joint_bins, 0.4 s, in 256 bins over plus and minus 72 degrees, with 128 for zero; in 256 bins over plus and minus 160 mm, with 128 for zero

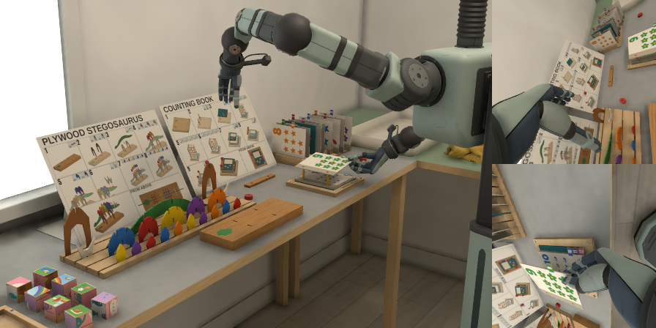R joints 46 51 95 112 5 28 58, 498 -73 79, 71 71 2, 8 -5 -100, 0, tips 13 34 104, 20 44 106, 5 44 105, -9 36 47. L joints 148 61 36 92 50 -22 -79, 530 372 325, 0 1 -100, -91 41 1, 81, tips 13 10 103, 18 -89 104, 3 -89 105, -11 -90 102. Torso joints 748. Base. Camera -914 1408 694, 76 -57 -30, -60 -80 0

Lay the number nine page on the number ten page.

127 126 126 125 125 128 125 0 128 128 128 128 128 128 128 128 128 128 128 128 128 128 128 128 128 128 128 255 128 128 128 128 128 128 128 128 128 128 128 128 128 128 128 128
